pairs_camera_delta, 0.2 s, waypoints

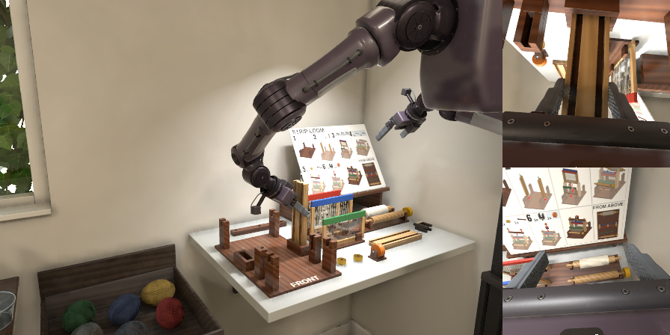R 523 -119 1362, -29 51 81, 91 -12 40, 110. L 153 136 1181, 66 55 50, -49 -19 85, 58. Base. Camera 537, 0 -98 -21

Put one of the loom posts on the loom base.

R: position x=+0 y=+0 z=+0 | L: position x=+0 y=+10 z=+2 rotation rx=-0.2 ry=+0.0 rz=-0.1 grip=-10
